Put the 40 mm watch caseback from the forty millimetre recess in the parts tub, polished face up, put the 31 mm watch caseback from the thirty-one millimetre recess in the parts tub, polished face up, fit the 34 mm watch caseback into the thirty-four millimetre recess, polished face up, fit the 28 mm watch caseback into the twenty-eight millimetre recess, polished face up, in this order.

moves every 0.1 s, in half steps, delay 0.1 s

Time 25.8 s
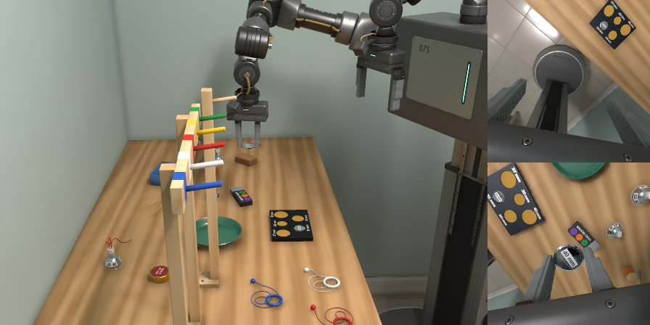C524 R492639595501600499401501515039e512550650 L575593546500600500453500588110e608497495

R401500594502480502500e508500529
R399500594500480502500e505498518
R401500594500480502500
R403500590500482502500
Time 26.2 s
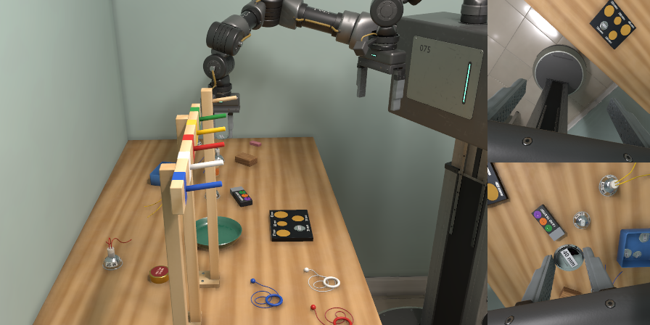C524 R473639613501600499400501502039e513550655 L575593546500600500453500588110e608497495

R409500586502482502500
R427498566502486502500
R451498542502490502500
R476498520
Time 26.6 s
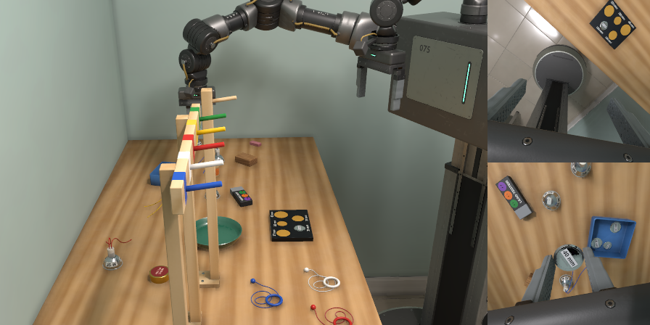C524 R456639628500600500400500491039e511552650 L575593546500600500453500588110e608497495

hold
hold
hold
R500500500
